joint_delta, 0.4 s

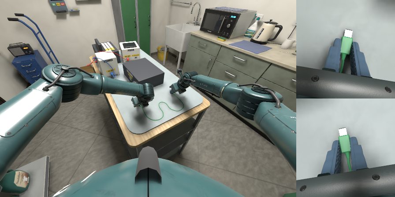R joints 73 20 -93 43 -93 42 -4, 695 -172 24, 45 23 -86, 45 -89 0, 17. L joints 86 4 -120 69 -116 65 107, 581 52 24, 45 22 -87, 46 -89 1, 17. Torso joints 479. Base. Head 0 45. Camera 109 0 540, 71 0 -71, 0 -100 0

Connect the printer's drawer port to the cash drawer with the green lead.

R559541497584488554553492 L564530535562538548481492 B500500500
